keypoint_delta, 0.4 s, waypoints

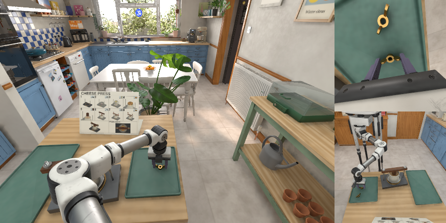R -38 665 510, 0 100 0, 100 0 -6, 52. Base. Camera 693, 0 53 85, 100 0 0

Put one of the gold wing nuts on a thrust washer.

R499467500508501500488501501 B500500500
